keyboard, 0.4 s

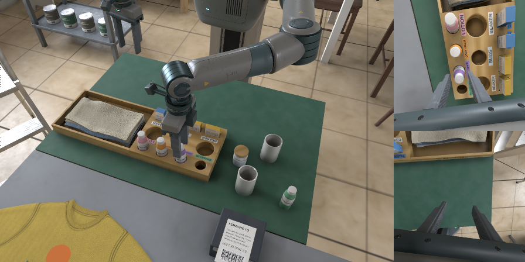R -237 651 975, 0 100 0, -84 0 54, 66. L -35 720 558, 0 100 0, 34 0 94, 45. Camera 1579, 1 76 65, 100 -2 0

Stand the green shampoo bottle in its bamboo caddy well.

L> d39 r30 s18
